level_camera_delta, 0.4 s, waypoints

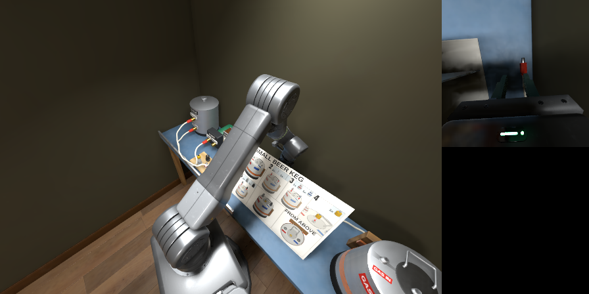R 323 694 514, -5 97 23, 73 -12 67, 34. Base. Camera 1527, 0 71 70, 100 0 0

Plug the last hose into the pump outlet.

R514542523513502487500
